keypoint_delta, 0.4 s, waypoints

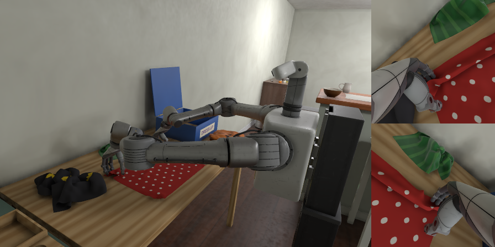R -102 617 1379, 26 95 -16, -81 30 50, 63, tips 12 10 134, 25 89 135, 6 89 135, -12 92 132. L -290 618 1079, 26 95 -16, 81 -31 -50, 64, tips 12 -10 134, 25 -90 135, 7 -91 135, -11 -92 132. Base. Camera 1426, 2 31 95, 100 -7 0

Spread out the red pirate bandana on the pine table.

R480503512493508504483500510t500500500i501503500m500506501r500500500 L484502510491510506481500512t500500500i500496501m500498500r500500500
